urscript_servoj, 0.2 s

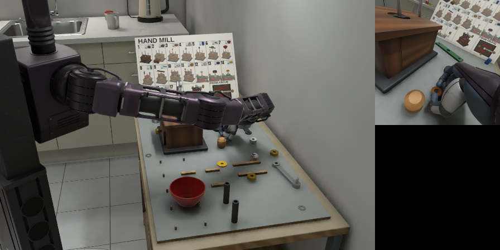R joints 73 42 -85 48 129 -79 -63, 528 -235 18, -36 16 -92, 40 92 1, 9, tips 15 23 90, 15 53 92, 5 37 57, -8 35 51, -18 34 46. Torso joints 601. Base. Camera -354 -936 656, 63 63 -46, 70 -71 0
servoj([1.2719, 0.7412, -1.4875, 0.8302, 2.2554, -1.3827, -1.1015])
rq_move(227)
set_thumb([0.015, 0.023, 0.090])
set_index([0.015, 0.053, 0.092])
set_middle([0.005, 0.037, 0.057])
set_ring([-0.008, 0.035, 0.051])
set_little([-0.018, 0.034, 0.046])
set_torso([0.601])
set_base([0.000, 0.000, 0.0000])

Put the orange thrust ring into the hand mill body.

servoj([1.3897, 0.8052, -1.5424, 0.9560, 2.2844, -1.3947, -0.9952])
rq_move(238)
set_thumb([0.015, 0.024, 0.089])
set_index([0.015, 0.049, 0.091])
set_ring([-0.008, 0.035, 0.050])
